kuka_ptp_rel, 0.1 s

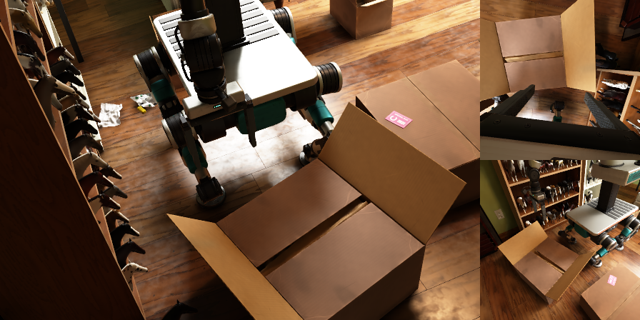R joints 27 59 8 96 -14 23 -11, 505 -181 532, 4 0 -100, 1 -100 0, 128. Torso joints 22. Camera 1454 -377 1494, -68 16 -72, 35 93 -12

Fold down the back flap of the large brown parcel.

PTP_REL {A1 1.96, A2 2.93, A3 0.94, A4 -3.34, A5 -0.48, A6 -1.20, A7 -2.09}
